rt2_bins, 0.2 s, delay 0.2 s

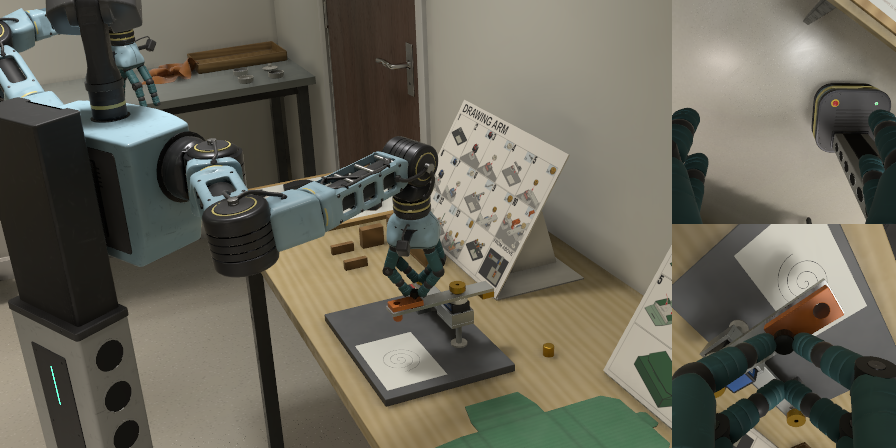R 226 -519 144, 8 4 -100, -42 91 0, 10, tips 19 -13 131, 19 13 131, -19 6 128, -19 -6 128. L 406 427 290, 0 0 -100, 0 -100 0, 112, tips 19 66 131, 19 -66 131, -19 -66 131, -19 66 131. Base. Camera -816 -1293 830, 68 61 -40, 64 -76 -8

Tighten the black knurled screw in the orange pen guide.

0 126 122 127 128 128 45 255 128 128 128 128 128 128 128 128 128 128 128 128 128 128 128 128 128 128 0 128 128 128 128 128 128 128 128 128 128 128 128 128 128 128
